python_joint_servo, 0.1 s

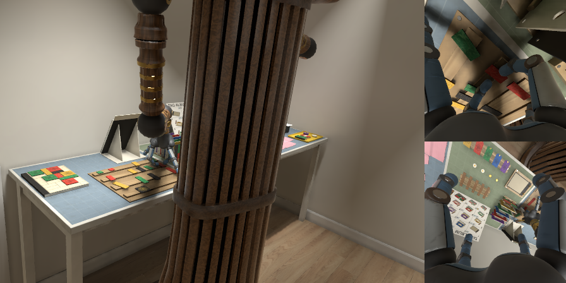R joints 78 77 -90 124 79 -97 -45, 534 -402 1246, 0 0 -100, 0 100 0, 195, tips 0 -110 179, 109 0 179, 0 109 179, -109 0 179. L joints -47 7 15 82 -2 -89 134, 504 -48 818, 1 0 -100, 20 -98 0, 29, tips 0 25 163, 146 0 158, 0 -24 163, -146 0 158. Torso joints 610. Base. Camera -936 681 1470, 77 -56 -29, -56 -82 11
right.servo_j([1.364, 1.349, -1.571, 2.158, 1.384, -1.692, -0.788])
right.gripper.move(0.195)
right.move_thumb(0.000, -0.110, 0.179)
right.move_index(0.109, 0.000, 0.179)
right.move_middle(0.000, 0.109, 0.179)
right.move_ring(-0.109, 0.000, 0.179)
left.servo_j([-0.825, 0.124, 0.257, 1.438, -0.034, -1.549, 2.339])
left.gripper.move(0.029)
left.move_thumb(0.000, 0.025, 0.163)
left.move_index(0.146, 0.000, 0.158)
left.move_middle(0.000, -0.024, 0.163)
left.move_ring(-0.146, 0.000, 0.158)
torso.move(0.610)
base.move(0.000, 0.000, 0.000)

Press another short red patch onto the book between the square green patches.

left.servo_j([-0.825, 0.122, 0.256, 1.453, -0.034, -1.562, 2.339])
